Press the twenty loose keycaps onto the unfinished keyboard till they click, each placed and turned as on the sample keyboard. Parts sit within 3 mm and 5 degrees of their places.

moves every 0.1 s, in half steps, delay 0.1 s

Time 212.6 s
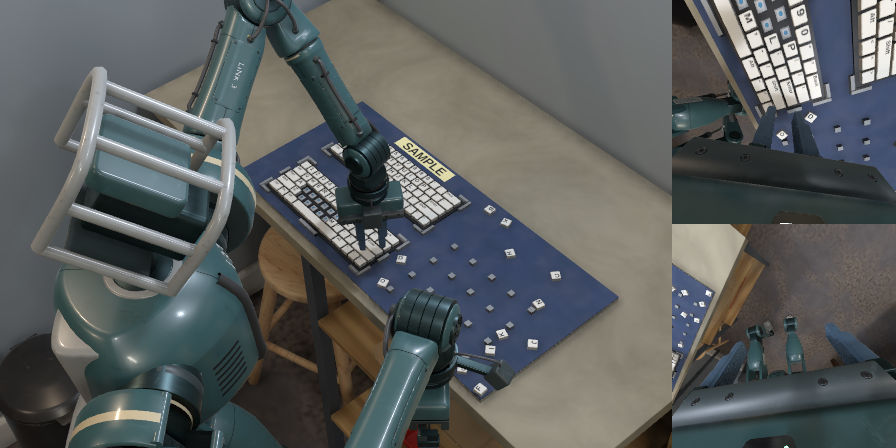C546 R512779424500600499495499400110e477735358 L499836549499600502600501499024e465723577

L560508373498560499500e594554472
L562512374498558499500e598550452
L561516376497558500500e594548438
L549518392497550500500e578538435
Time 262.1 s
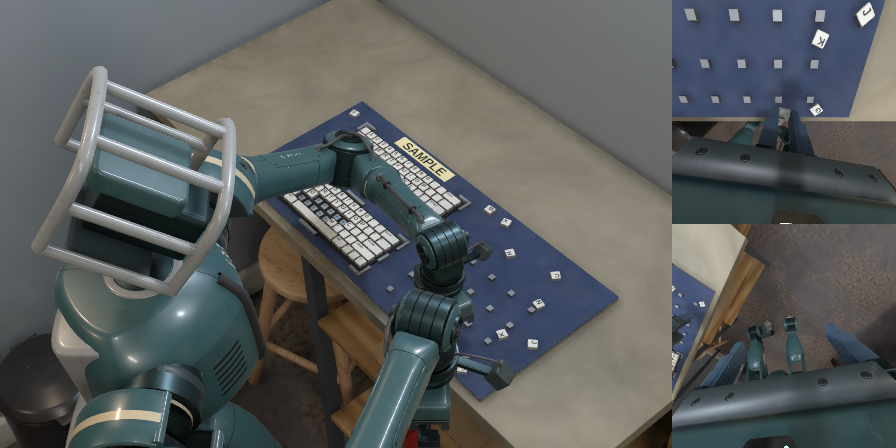C546 R512780424500600500495500400110e477735358 L520836510501600501533501406015e482794574

L431494615500550503500
L430496616502550501500
L431498615500550500500
L431498615500550500500
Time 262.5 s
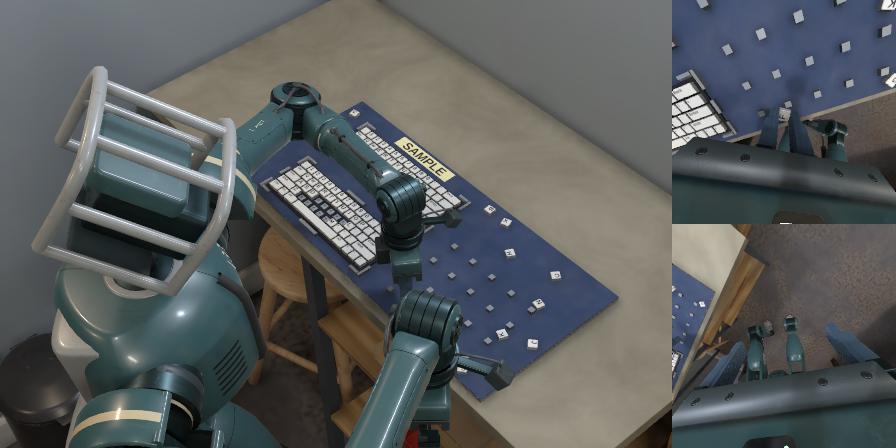C546 R512780424500600500495500400110e477735358 L505835534500600501497501400015e459781593

L431500615502550501500
L431504615502550501500
L433506613502550501500
L434508615500550500500e391398489
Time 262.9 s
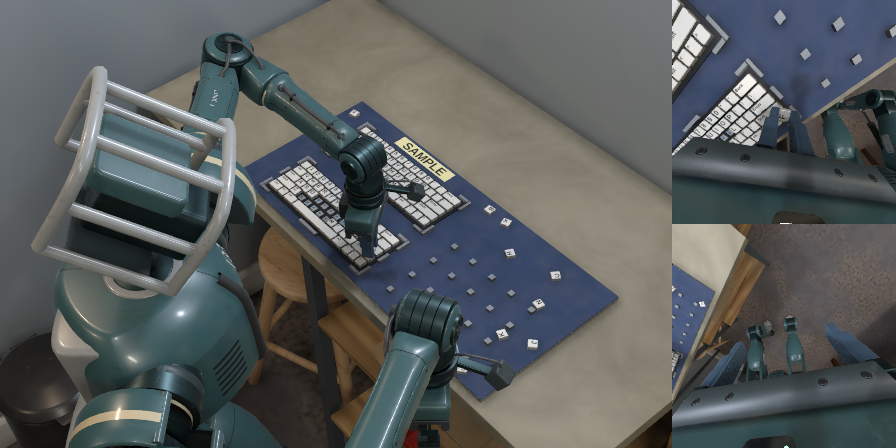C546 R512780424500600500495500400110e477735358 L491836558500600501462501407015e432759599

L433510616500552500500e403414478
L433510616500552500500e418430473
L436512613502550501500e437442473
L445512595502542501500e456462478
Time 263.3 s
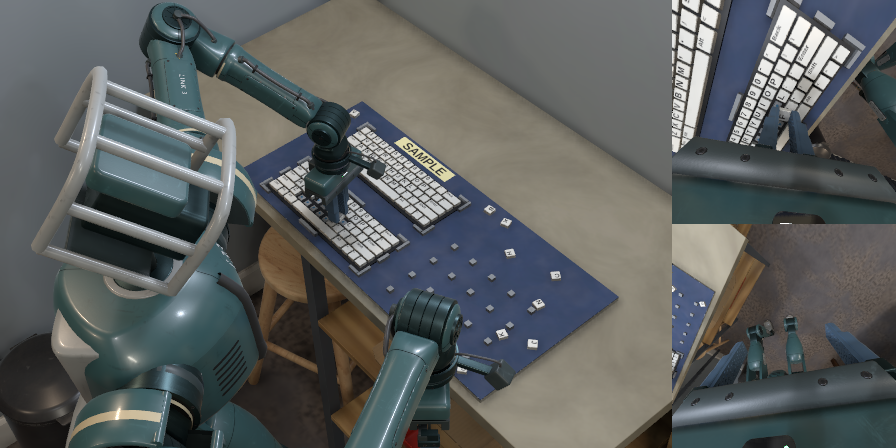C546 R512780424500600500495500400110e477735358 L477838582500600500432500427015e415743594

L456512573502532501500
L474508546500520500500
L485506524500512500500
L495502509
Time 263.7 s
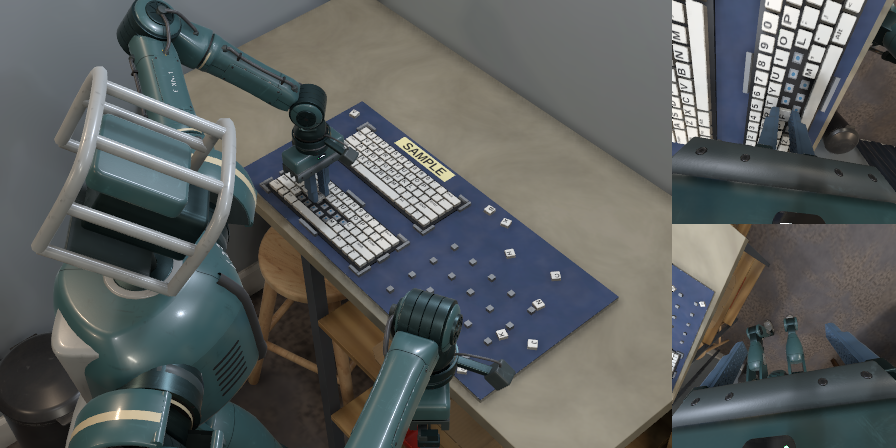C546 R512780424500600500495500400110e477735358 L470840593499600500421499439015e411740592

hold
hold
hold
L501506498
L501512498
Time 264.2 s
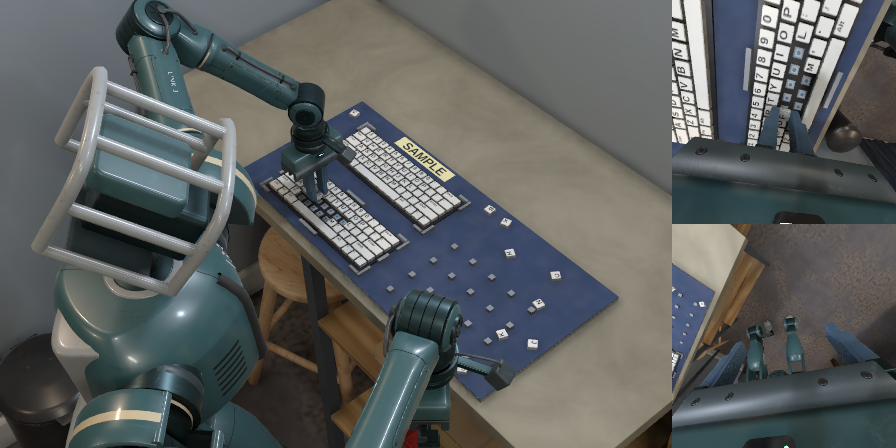C546 R512780424500600500495500400110e477735358 L470841593499600500420499439015e411740592

L500512500
L500506500500500500510
L500502500500500500506
hold
